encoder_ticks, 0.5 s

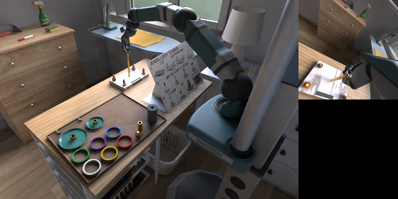R joints 5 51 53 51 6, 769 -48 1030, -20 8 -98, 96 -17 -21, 2, tips 14 38 123, 24 58 125, 6 52 124. Torso joints 636. Base. Camera -140 668 1534, 56 -56 -61, -71 -71 0
2109,2627,2650,2628,2111,2,14,38,123,24,58,125,6,52,124,636,0,0,2048

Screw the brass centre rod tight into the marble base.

2126,2612,2685,2691,2849,0,14,50,119,23,52,123,6,46,121,636,0,0,2048
